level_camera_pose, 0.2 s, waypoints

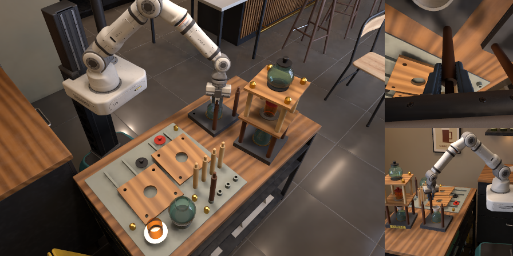R 127 913 967, -4 96 -29, 99 0 -13, 21. Camera 1082, 1 73 68, 100 -2 0
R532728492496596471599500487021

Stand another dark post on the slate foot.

R532728492496596471599500487037
